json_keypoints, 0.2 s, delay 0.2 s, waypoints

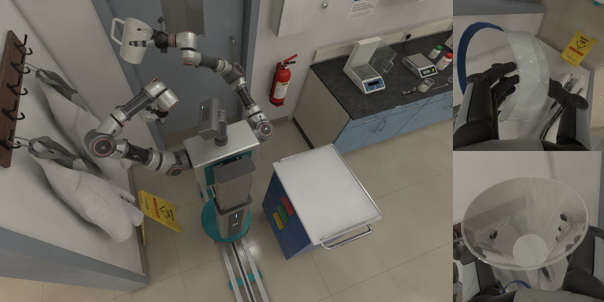R 509 218 1694, 42 91 5, 88 -39 -27, 108, tips 0 -65 145, 23 60 147, 0 60 147, -23 58 147. L 322 261 1384, 50 33 -80, -81 -15 -57, 36, tips 0 32 144, 23 -29 146, 0 -21 146, -23 -30 146. Base. Camera -600 249 2361, 49 -21 -85, -40 -92 0
{"right": {"points": [459.4, 109.2, 1688.5, 453.0, 243.1, 1711.5, 565.8, 193.1, 1677.1], "thumb": [0.0, -65.4, 145.3], "index": [23.0, 60.4, 146.9], "middle": [0.0, 60.3, 146.9], "ring": [-23.0, 58.4, 147.1]}, "left": {"points": [261.1, 221.6, 1480.0, 299.0, 256.6, 1368.2, 344.1, 264.8, 1399.9], "thumb": [0.0, 32.2, 144.3], "index": [23.0, -29.0, 146.2], "middle": [0.0, -21.2, 146.2], "ring": [-23.0, -30.4, 146.2]}, "base": [0.0, 0.0, 0.000]}

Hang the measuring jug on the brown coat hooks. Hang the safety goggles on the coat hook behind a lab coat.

{"right": {"points": [458.7, 110.0, 1688.5, 458.6, 241.1, 1709.4, 558.6, 196.9, 1679.0], "thumb": [0.0, -41.5, 148.5], "index": [23.0, 49.9, 149.0], "middle": [0.0, 47.6, 148.8], "ring": [-23.0, 41.5, 148.8]}, "left": {"points": [260.0, 222.3, 1481.0, 303.9, 258.1, 1373.2, 337.3, 264.2, 1396.8], "thumb": [0.0, 12.1, 139.3], "index": [23.0, -17.2, 143.3], "middle": [0.0, -9.4, 142.3], "ring": [-23.0, -18.7, 144.0]}, "base": [88.4, -6.2, 0.255]}
